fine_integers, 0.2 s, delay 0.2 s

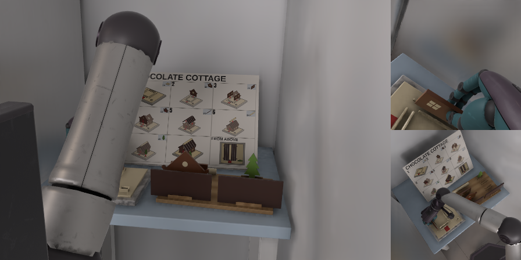R 559 225 83, 0 7 -100, -8 99 7, 3, tips 15 37 124, 24 55 125, 6 56 125, -10 43 56, -22 41 51. Base. Camera -307 -244 430, 94 18 -28, 19 -98 2
55918,22457,8327,-1257,31350,1076,300,1507,3727,12426,2397,5503,12546,634,5551,12524,-969,4290,5571,-2198,4144,5094,0,0,0

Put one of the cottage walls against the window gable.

56049,22349,8283,-1249,31331,1071,43,1639,5269,11896,2205,4655,12232,579,4837,12204,-979,4313,5558,-2165,4145,5092,1,1,0
